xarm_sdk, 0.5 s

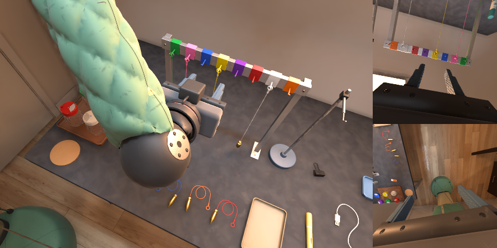R 542 42 568, 0 0 -100, 0 -100 0, 110. L 768 522 399, 12 94 -31, -99 13 0, 50. Camera 801 221 714, -11 53 -84, 96 29 5
right.set_servo_cartesian([542.4, 41.9, 568.4, 179.9, 0.1, -0.1])
right.set_gripper_position(850)
left.set_servo_cartesian([767.9, 521.8, 399.4, -179.8, 71.8, -97.1])
left.set_gripper_position(384)

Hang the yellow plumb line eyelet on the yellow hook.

finish()
